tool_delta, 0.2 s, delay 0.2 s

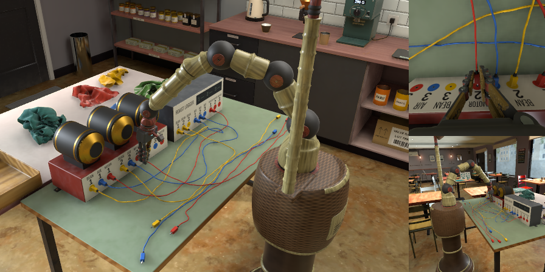R -267 1065 1570, -15 98 10, -56 0 -83, 13. Base. Camera 1135, 1 51 86, 100 -1 0

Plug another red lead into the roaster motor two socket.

R489501500500498500487 B500500500
